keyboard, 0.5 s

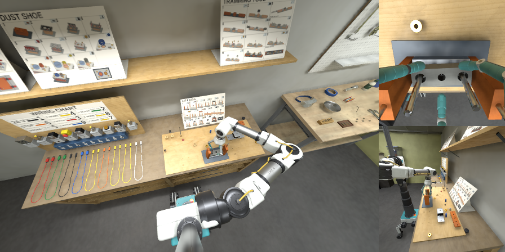R 217 981 395, 3 100 -7, 95 -5 -31, 64, tips 0 -38 199, 33 19 199, -34 19 200. Base. Camera 1085, 0 84 54, 100 0 0

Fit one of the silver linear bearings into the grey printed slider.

> a28 r50 w42 q5 x31 thumb 0 14 -1 index -13 -8 -1 middle 15 -8 -2
